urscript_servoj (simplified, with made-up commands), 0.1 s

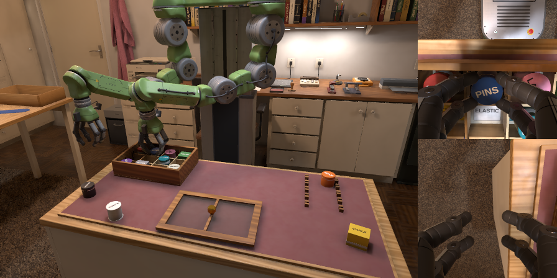R joints 36 -17 73 58 117 151 -8, 406 -437 922, -1 1 -100, 2 100 1, 38, tips 18 -27 147, 18 27 147, -18 27 147, -18 -27 147. L joints -52 6 58 40 134 139 89, 346 -187 883, -16 0 -99, 3 100 0, 20, tips 19 17 146, 18 -19 147, -18 -20 146, -18 19 146. Torso joints 720. Base. Camera 1261 340 1374, -87 -29 -40, -30 95 -3
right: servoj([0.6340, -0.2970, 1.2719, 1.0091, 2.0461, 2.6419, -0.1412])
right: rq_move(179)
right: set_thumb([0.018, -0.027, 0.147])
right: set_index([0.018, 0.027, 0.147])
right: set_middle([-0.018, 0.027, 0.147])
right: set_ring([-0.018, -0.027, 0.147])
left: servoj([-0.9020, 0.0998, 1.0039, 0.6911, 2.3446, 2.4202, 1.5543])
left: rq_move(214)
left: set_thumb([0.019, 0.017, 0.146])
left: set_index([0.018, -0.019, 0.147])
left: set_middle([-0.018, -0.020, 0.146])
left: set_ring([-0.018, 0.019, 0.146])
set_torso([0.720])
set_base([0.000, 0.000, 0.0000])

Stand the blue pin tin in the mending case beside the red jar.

right: servoj([0.6336, -0.2960, 1.2712, 1.0084, 2.0461, 2.6418, -0.1408])
right: set_thumb([0.019, -0.027, 0.147])
left: servoj([-0.9016, 0.0949, 1.0060, 0.6942, 2.3445, 2.4198, 1.5548])
left: rq_move(211)
left: set_thumb([0.019, 0.018, 0.146])
left: set_index([0.018, -0.019, 0.146])
left: set_middle([-0.018, -0.021, 0.146])
left: set_ring([-0.018, 0.020, 0.146])
